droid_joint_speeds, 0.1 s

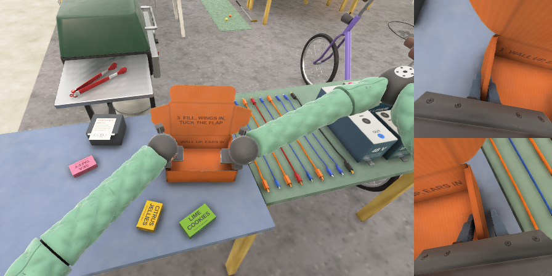R joints 100 42 -113 121 -119 83 -65, 724 -176 22, 40 -24 -88, -53 -85 -1, 35. L joints 82 35 -88 103 64 -65 41, 853 27 40, 43 -26 -87, -52 -86 0, 10. Torso joints 533. Base. Camera 351 241 759, 53 -41 -75, -57 -82 5

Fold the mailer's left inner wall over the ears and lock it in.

[0.17, 0.01, 0.09, 0.03, 0.22, 0.14, -0.16, 0.68, -0.07, 0.00, -0.02, -0.01, -0.07, 0.05, 0.01, 0.93, 0.001, 0.000, 0.000, 0.00]
